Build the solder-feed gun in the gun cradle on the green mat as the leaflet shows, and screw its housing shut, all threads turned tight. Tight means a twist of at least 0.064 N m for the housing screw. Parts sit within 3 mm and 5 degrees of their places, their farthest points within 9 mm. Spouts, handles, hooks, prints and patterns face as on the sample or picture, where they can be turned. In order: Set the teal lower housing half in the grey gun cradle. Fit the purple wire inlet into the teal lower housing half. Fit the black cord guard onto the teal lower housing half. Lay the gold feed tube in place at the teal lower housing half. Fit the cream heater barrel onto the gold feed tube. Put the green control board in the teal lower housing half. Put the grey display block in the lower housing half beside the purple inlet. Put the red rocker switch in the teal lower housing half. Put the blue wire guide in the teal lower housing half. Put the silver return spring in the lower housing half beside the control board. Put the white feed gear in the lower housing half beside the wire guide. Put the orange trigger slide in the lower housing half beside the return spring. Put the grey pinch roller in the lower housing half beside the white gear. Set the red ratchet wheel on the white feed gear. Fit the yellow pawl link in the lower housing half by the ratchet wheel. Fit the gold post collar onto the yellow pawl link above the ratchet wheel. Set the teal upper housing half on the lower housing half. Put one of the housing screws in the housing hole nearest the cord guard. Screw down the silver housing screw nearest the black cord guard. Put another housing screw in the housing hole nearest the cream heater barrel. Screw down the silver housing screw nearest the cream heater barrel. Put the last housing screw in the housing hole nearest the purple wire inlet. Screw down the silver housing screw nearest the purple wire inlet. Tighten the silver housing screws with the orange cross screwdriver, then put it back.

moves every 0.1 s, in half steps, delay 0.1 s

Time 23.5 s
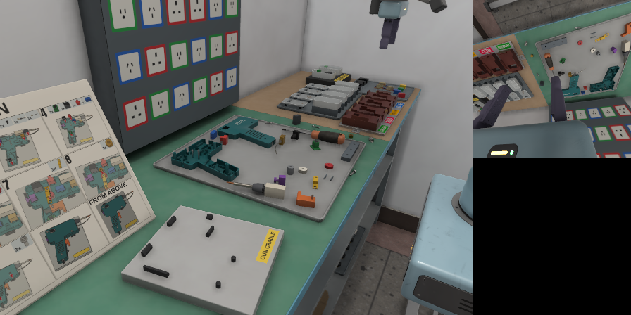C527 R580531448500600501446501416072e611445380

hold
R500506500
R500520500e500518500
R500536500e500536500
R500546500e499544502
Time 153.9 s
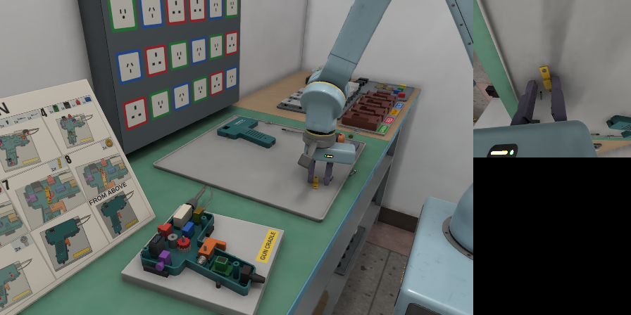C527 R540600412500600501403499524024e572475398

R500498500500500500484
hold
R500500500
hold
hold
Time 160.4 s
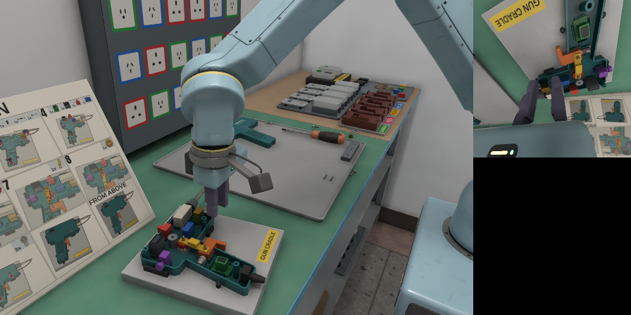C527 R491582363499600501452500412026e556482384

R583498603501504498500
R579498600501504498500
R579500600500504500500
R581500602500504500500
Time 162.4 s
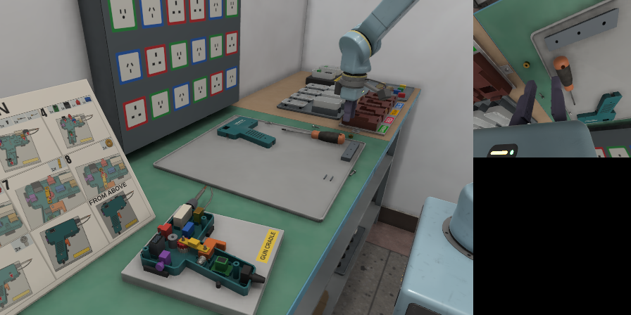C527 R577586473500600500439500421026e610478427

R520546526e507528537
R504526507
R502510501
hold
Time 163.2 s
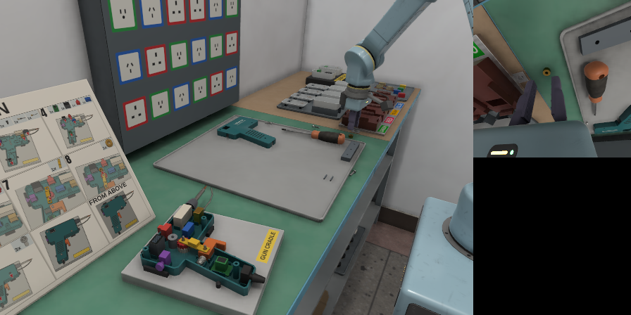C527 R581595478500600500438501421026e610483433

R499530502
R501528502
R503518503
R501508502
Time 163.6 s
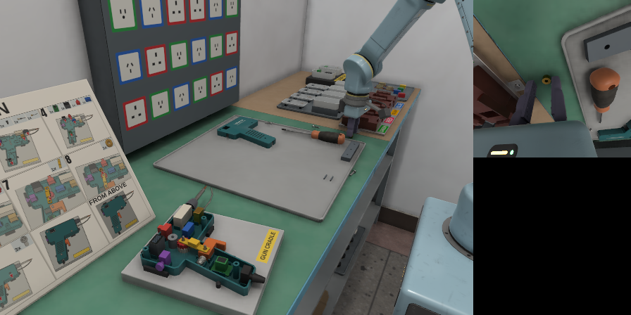C527 R581600479500600501437501422026e609486436

hold
R500500500
R500500500500500500483
R500500500
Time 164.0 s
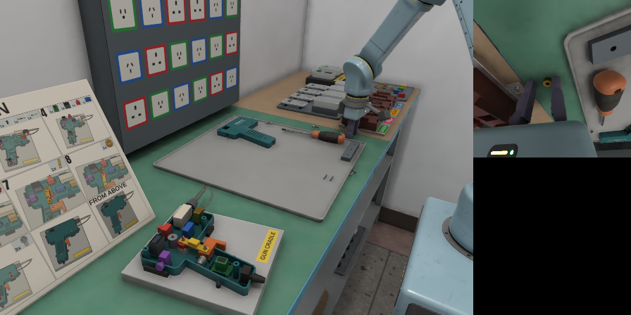C527 R581601479500600501437501422026e609486436

hold
hold
hold
hold
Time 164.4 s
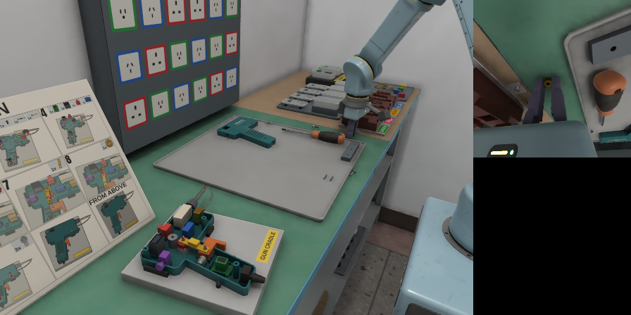C527 R581601479500600501437501422012e609486436

R500480500
R499456498
R492426490
R479410476500502500500
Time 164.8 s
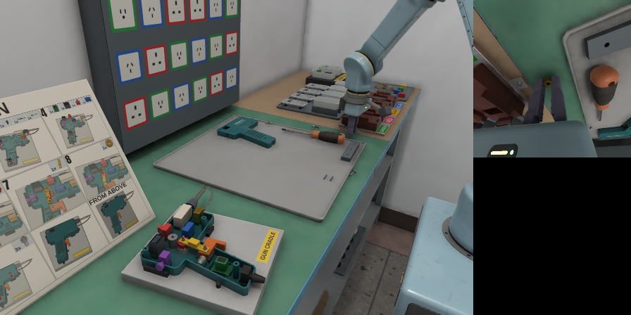C527 R581592478500600501437501422011e610481430

R456428449
R433458424
R420484411500502500500
R419496406
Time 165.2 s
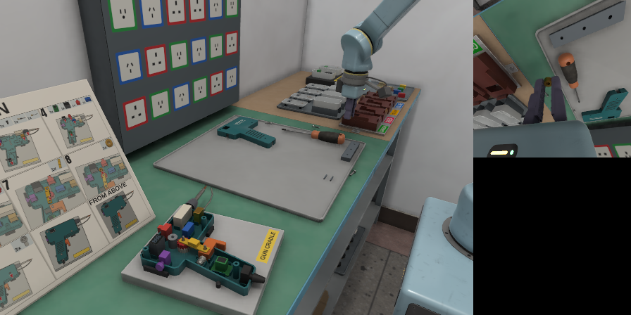C527 R570581466500600501437501423011e605473417

R421500407500502500500
R418502404e461490467
R419500406498502499500
R419500406498502499500
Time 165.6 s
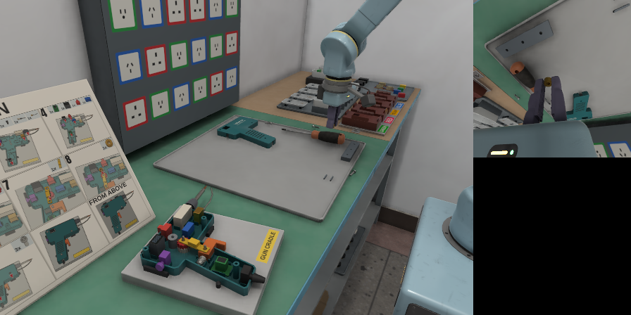C527 R553581445500600501435501424011e596471410

R418500404500502500500
R419502406
R419500406499502502500
R419500406
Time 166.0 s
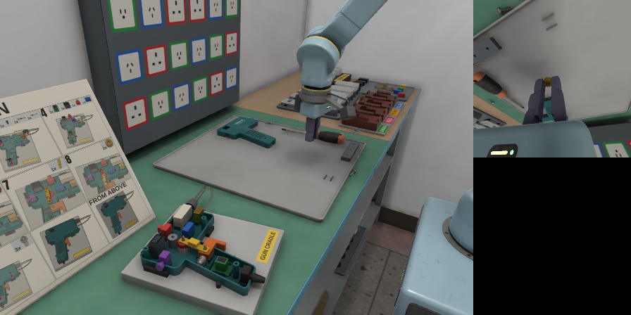C527 R535581424500600501434501425011e586471402

R419500406500502500500
R417502408498502499500
R417500406498502499500e446516477
R419500406500502500500e446518475
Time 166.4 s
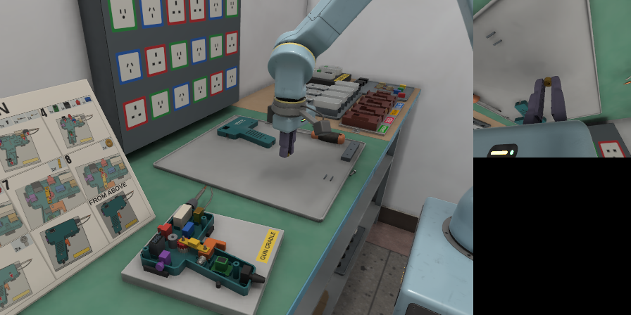C527 R516581401500600501433501426011e574473396

R419500406500502500500
R420500404
R419500406499502502500
R417500406499502502500
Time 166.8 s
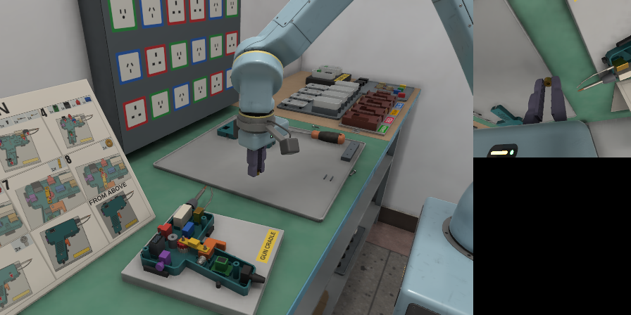C527 R498581380500600501432501427011e561479389

R419502406
R421502409500502500500
R422506411
R429514417
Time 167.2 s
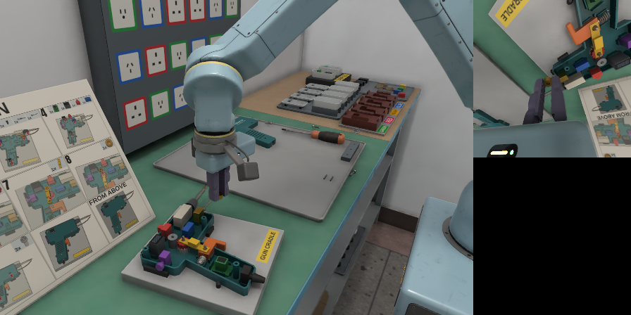C527 R484581363500600501431501428011e548487379

R448524439e453542473
R468526463
R485516486
hold
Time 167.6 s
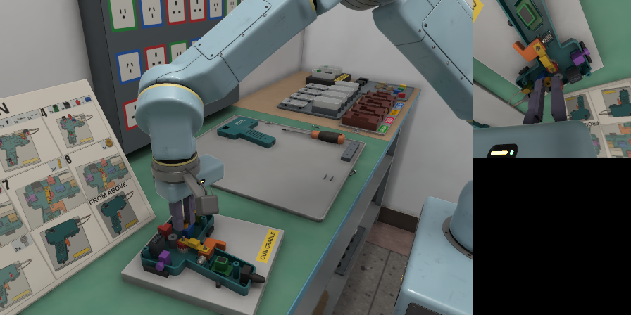C527 R474586351500600501431501428011e540494374

hold
hold
R502506499
R503512497
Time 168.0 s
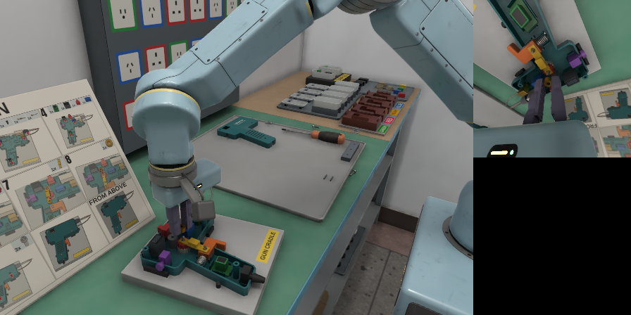C527 R474586351500600501430500428011e540494374

R501516496
R501516498
R500516500
R500512500499500502500
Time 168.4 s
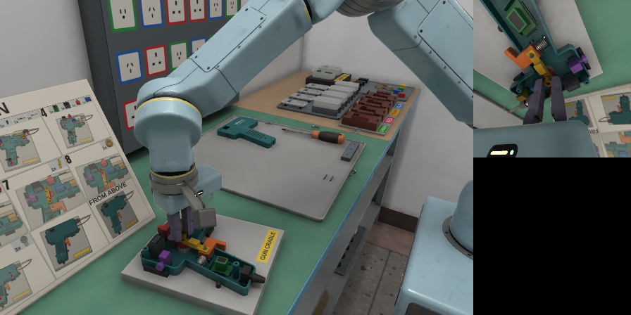C527 R474590350500600500431500428012e539496374

hold
R500502500
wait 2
R500500500500500500506
hold
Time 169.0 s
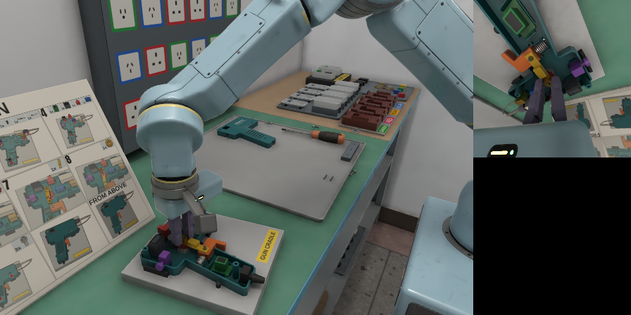C527 R474591350499600500431500428011e539496374

hold
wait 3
R498500499
R498496499
R499480502
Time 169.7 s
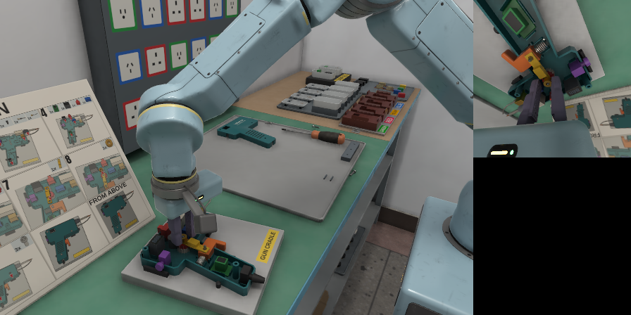C527 R474591350499600500431500428018e539496374

R503462511
R512460547
R523470587500500500540
R529482615500500500540
